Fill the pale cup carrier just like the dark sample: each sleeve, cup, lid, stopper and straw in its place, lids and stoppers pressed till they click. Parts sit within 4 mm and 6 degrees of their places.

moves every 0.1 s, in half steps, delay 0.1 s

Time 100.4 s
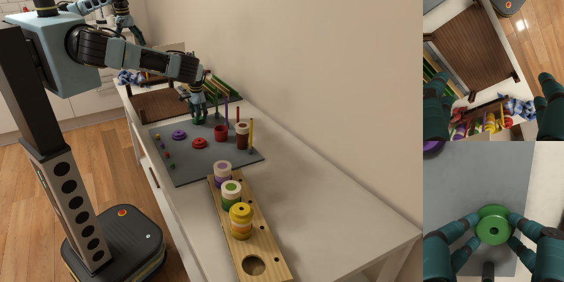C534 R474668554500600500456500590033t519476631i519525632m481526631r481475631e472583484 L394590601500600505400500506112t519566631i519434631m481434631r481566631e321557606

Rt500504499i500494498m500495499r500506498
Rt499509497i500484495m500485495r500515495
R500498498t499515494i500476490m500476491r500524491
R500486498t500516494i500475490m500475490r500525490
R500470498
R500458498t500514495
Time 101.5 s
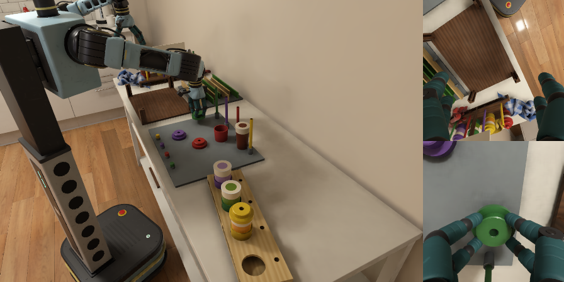C534 R474661554500600500456500590027t520479630i519522631m481524631r481477631e474580482 L394590601500600505400500506112t519566631i519434631m481434631r481566631e321557606

R500498498
hold
R503494486
R507490465
R514482434
R521474403e531472410
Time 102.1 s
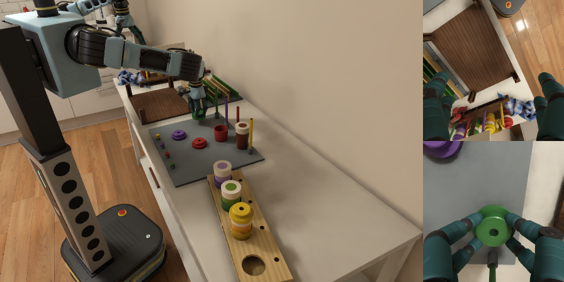C534 R476659550501600500456500590027t520479630i519522631m481524631r481477631e476579477 L394590601500600505400500506112t519566631i519434631m481434631r481566631e321557606

R526466381
R529464370
R531464364
R531464364
R530466362
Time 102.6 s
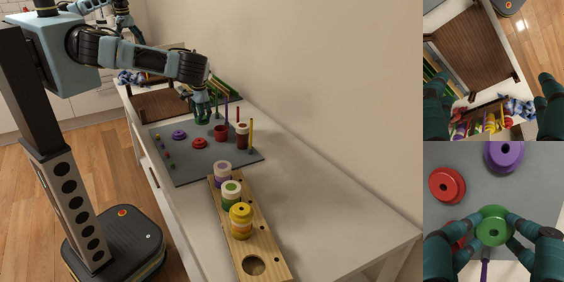C534 R482652524501600501456500590027t520479630i519522631m481524631r481477631e480571451 L394590601500600505400500506112t519566631i519434631m481434631r481566631e321557606

R530468362
R530470360
R530472360
R530472362
R530472362
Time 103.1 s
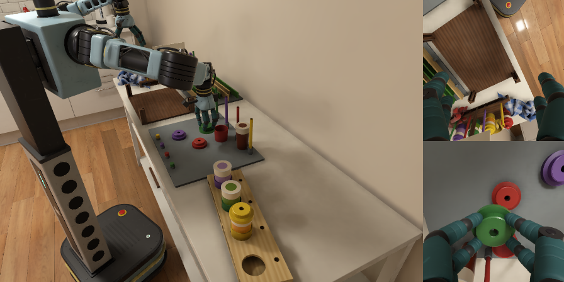C534 R489646495501600501456500590027t520479630i519522631m481524631r481477631e473563425 L394590600500600505400500506112t519566631i519434631m481434631r481566631e321557606

R530472362
R530472360
R530472360e428466423
R530472362
R531474364
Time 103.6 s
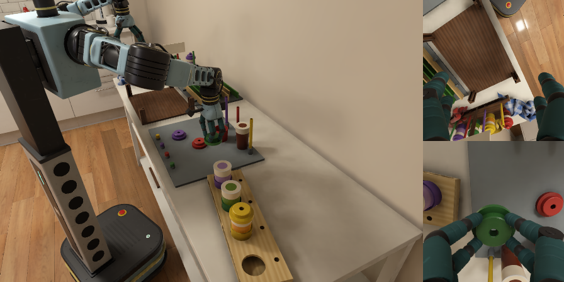C534 R495640466500600501456500590027t520479630i519522631m481524631r481477631e458554406 L394590600500600505400500506112t519566631i519434631m481434631r481566631e321557606

R530476362
R530478362
R530480362
R530482362e451490475
R530482362
